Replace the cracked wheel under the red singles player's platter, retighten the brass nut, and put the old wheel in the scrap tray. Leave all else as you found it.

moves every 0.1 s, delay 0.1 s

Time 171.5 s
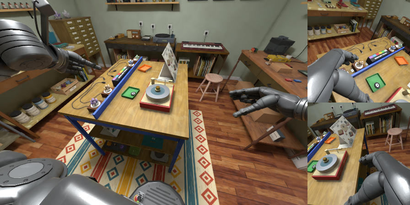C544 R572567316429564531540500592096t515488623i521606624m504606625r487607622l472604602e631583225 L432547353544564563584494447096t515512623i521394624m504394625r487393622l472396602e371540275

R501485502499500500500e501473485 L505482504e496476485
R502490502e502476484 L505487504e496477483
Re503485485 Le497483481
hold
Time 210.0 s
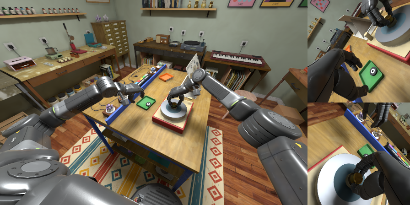C543 R532613366500600500405500530024t515528624i524566625m506566625r490543556l478542551e581568294 L474605370507595531424525440044t515483624i524423625m506424625r490460566l479461560e389584304

R501502501500543501500t500498500i500502500m500502500
R501501501500544501500t500498500i500502500m500502500
R500502501500543501500t500498500i500502500
R500501502500542501500i500501500
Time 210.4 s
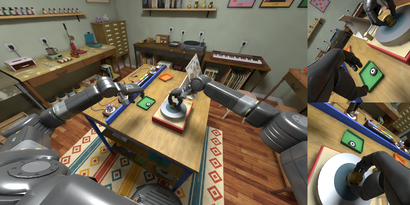C543 R532613366500600500436500576028t515526624i524569625m506569625r490543556l478542551e593566289 L474605370506595531424525440044t515483624i524423625m506424625r490460566l479461560e389584305

R499502502500543501500i500499500
R500501502499545501500t500499500r500499502l500499501
R500501502499550500500r500498504l501498504
R501501503500556500500
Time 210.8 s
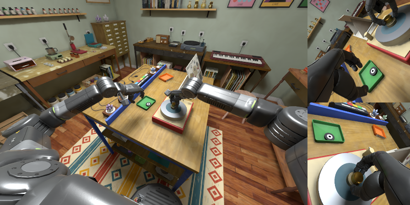C543 R531613366500600500489500599029t515525624i524569625m506569625r490542557l478541551e593561289 L474605370506595531424525440044t515483624i524423625m506424625r490460566l479461560e389584305

R500501503500560500500l500500502e459493518
R501501503500561500500
R500501503500562500500i499501500r500500502l500500502
R500502503499559500500t500501500i499499500m501498500r500499506l501498506e440501512
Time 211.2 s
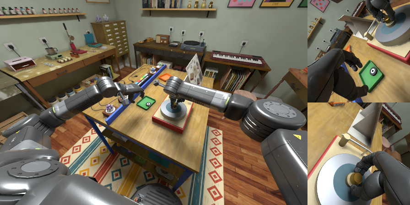C543 R531613366499600501565500576030t515524624i524569625m506569625r490541560l478541554e578560295 L474605370506595531424525440044t515483624i524423625m506424625r490460566l479461560e389584305

R499502502499542500500t500504500i500496500m501495500r500499506
Rm500495500
Rt500504500i500496500m500496500
R501503501499497500500t499500500i499500500m500498499
